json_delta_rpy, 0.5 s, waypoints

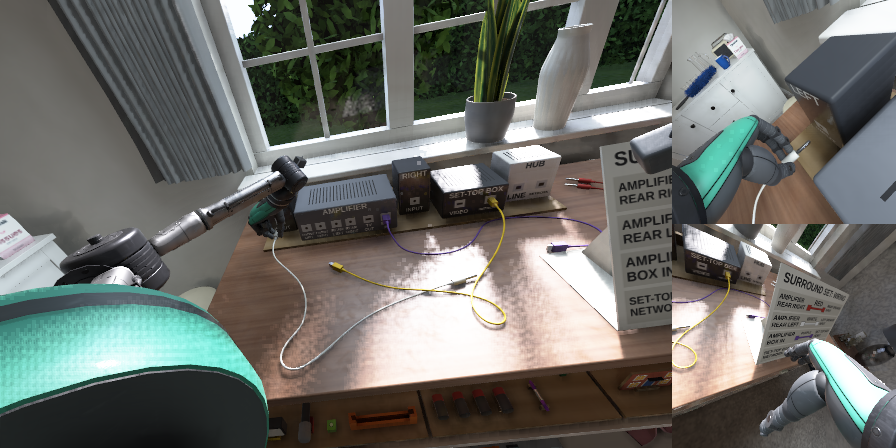R 535 -40 198, 0 0 -100, 100 0 0, 96, tips 15 -12 123, 21 106 124, 4 106 125, -13 107 122, -28 104 102. L 418 655 66, 7 10 -99, 51 -86 -5, 9, tips 15 -34 125, 23 -60 125, 6 -56 126, -10 -41 58, -21 -40 52. Base. Head 46 25. Camera 167 67 463, 52 65 -55, 70 -70 -16

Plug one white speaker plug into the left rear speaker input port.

{"right": {"position": {"x": -0.2, "y": -0.2, "z": 0.1}}, "left": {"position": {"x": -5.7, "y": -3.9, "z": 1.9}, "rotation": {"roll": -2.6, "pitch": -2.5, "yaw": 1.1}, "grip": 0.00, "thumb": {"thumb_x": 0.4, "thumb_y": -11.5, "thumb_z": -3.1}, "index": {"index_x": 0.0, "index_y": 4.0, "index_z": -1.2}, "middle": {"middle_x": -0.2, "middle_y": 7.5, "middle_z": -3.1}, "ring": {"ring_x": -0.6, "ring_y": -2.6, "ring_z": -1.6}, "little": {"little_x": 0.0, "little_y": -1.1, "little_z": -0.8}}, "base": {"forward": -0.1, "left": 0.2, "turn_left": 0.0}}
